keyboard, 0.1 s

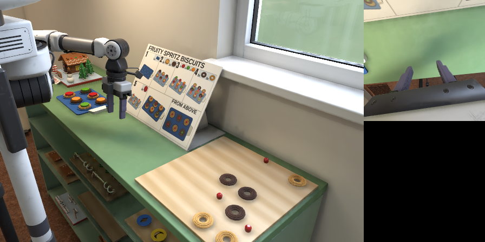R -233 471 967, -9 99 -8, 73 1 -69, 60. Camera 560, 0 46 89, 100 0 0

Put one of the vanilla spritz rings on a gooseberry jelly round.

> d14 s20 e2
